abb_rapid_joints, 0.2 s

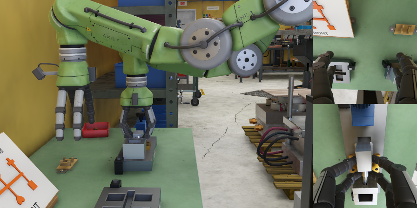R joints -6 -23 42 83 134 129 -38, 409 -160 62, 0 0 -100, -100 3 0, 23, tips 18 -21 147, 18 19 148, -18 14 148, -18 -14 148. L joints -16 5 45 60 125 141 -129, 529 69 152, 0 0 -100, 0 -100 0, 126, tips 18 74 147, 18 -74 147, -18 -74 147, -18 74 147. Torso joints 819. Base. Camera 323 886 353, 3 -98 -18, -100 -3 -2
T_ROB_R: MoveAbsJ [-6.5,-22.8,42.1,83.4,134.1,128.6,-37.7], vmax, fine, tool0;
T_ROB_R: g_MoveTo 23.4;
T_ROB_R: Set_thumb [17.9,-20.7,147.1];
T_ROB_R: Set_index [18.4,18.7,147.7];
T_ROB_R: Set_middle [-18.4,14.0,147.9];
T_ROB_R: Set_ring [-18.4,-14.0,147.7];
T_ROB_L: MoveAbsJ [-16.0,4.8,45.0,59.7,125.1,141.2,-128.8], vmax, fine, tool0;
T_ROB_L: g_MoveTo 126.1;
T_ROB_L: Set_thumb [18.4,74.0,146.6];
T_ROB_L: Set_index [18.4,-74.1,146.5];
T_ROB_L: Set_middle [-18.4,-74.1,146.5];
T_ROB_L: Set_ring [-18.4,74.1,146.5];
Set_torso [818.7];
Set_base [0.0,0.0,0.0];

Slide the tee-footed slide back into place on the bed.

T_ROB_R: MoveAbsJ [-7.0,-22.7,41.8,83.4,134.5,128.4,-37.0], vmax, fine, tool0;
T_ROB_R: g_MoveTo 8.7;
T_ROB_R: Set_thumb [17.7,-6.9,142.4];
T_ROB_R: Set_index [18.4,1.1,141.8];
T_ROB_R: Set_middle [-18.4,-0.3,142.4];
T_ROB_R: Set_ring [-18.4,0.6,142.2];
T_ROB_L: MoveAbsJ [-16.0,4.8,45.0,59.8,125.1,141.2,-128.9], vmax, fine, tool0;
Set_base [-0.2,0.1,0.0];
